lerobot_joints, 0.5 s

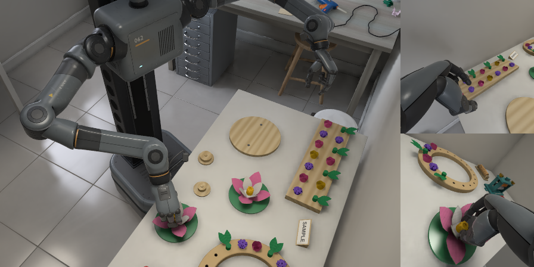R joints 38 76 -57 115 34 -68 90, 590 -310 49, 3 3 -100, 88 -47 2, 8, tips 16 29 123, 25 64 124, 6 44 68, -13 41 60. L joints 28 91 -33 87 -63 44 -172, 597 359 187, 4 -47 -88, -100 -9 1, 23, tips 17 -19 124, 26 -74 125, 6 -44 75, -13 -40 67. Torso joints 604. Base. Camera 1049 -614 1069, -49 44 -75, 67 74 0
{"right_j1.pos": 38.0, "right_j2.pos": 75.6, "right_j3.pos": -57.5, "right_j4.pos": 115.4, "right_j5.pos": 33.6, "right_j6.pos": -67.9, "right_j7.pos": 89.8, "right_grip.pos": 9, "right_thumb_x.pos": 16.4, "right_thumb_y.pos": 29.0, "right_thumb_z.pos": 123.2, "right_index_x.pos": 25.0, "right_index_y.pos": 63.5, "right_index_z.pos": 124.5, "right_middle_x.pos": 5.6, "right_middle_y.pos": 44.1, "right_middle_z.pos": 67.6, "right_ring_x.pos": -13.3, "right_ring_y.pos": 40.5, "right_ring_z.pos": 59.6, "left_j1.pos": 27.6, "left_j2.pos": 91.5, "left_j3.pos": -32.6, "left_j4.pos": 87.1, "left_j5.pos": -63.4, "left_j6.pos": 44.0, "left_j7.pos": -171.8, "left_grip.pos": 24, "left_thumb_x.pos": 16.6, "left_thumb_y.pos": -18.9, "left_thumb_z.pos": 124.0, "left_index_x.pos": 26.0, "left_index_y.pos": -74.0, "left_index_z.pos": 125.0, "left_middle_x.pos": 5.6, "left_middle_y.pos": -43.7, "left_middle_z.pos": 75.3, "left_ring_x.pos": -13.1, "left_ring_y.pos": -40.1, "left_ring_z.pos": 66.6, "t1.pos": 604.0, "forward.pos": 0.0, "left.pos": 0.0, "turn_left.pos": 0.0}

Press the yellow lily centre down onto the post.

{"right_j1.pos": 38.2, "right_j2.pos": 75.9, "right_j3.pos": -57.1, "right_j4.pos": 115.8, "right_j5.pos": 34.2, "right_j6.pos": -68.2, "right_j7.pos": 89.5, "right_grip.pos": 0, "right_thumb_x.pos": 17.6, "right_thumb_y.pos": 33.3, "right_thumb_z.pos": 122.2, "right_index_x.pos": 25.1, "right_index_y.pos": 59.0, "right_index_z.pos": 123.4, "right_middle_x.pos": 5.6, "right_middle_y.pos": 44.1, "right_middle_z.pos": 67.0, "right_ring_x.pos": -13.4, "right_ring_y.pos": 41.2, "right_ring_z.pos": 59.7, "left_j1.pos": 27.5, "left_j2.pos": 91.5, "left_j3.pos": -32.5, "left_j4.pos": 87.2, "left_j5.pos": -63.3, "left_j6.pos": 43.9, "left_j7.pos": -171.9, "left_grip.pos": 25, "left_thumb_x.pos": 16.6, "left_thumb_y.pos": -19.0, "left_thumb_z.pos": 124.0, "left_index_x.pos": 25.6, "left_index_y.pos": -73.8, "left_index_z.pos": 125.0, "left_middle_x.pos": 5.6, "left_middle_y.pos": -43.7, "left_middle_z.pos": 75.4, "left_ring_x.pos": -13.2, "left_ring_y.pos": -39.8, "left_ring_z.pos": 67.0, "t1.pos": 604.1, "forward.pos": 0.0, "left.pos": 0.0, "turn_left.pos": 0.0}
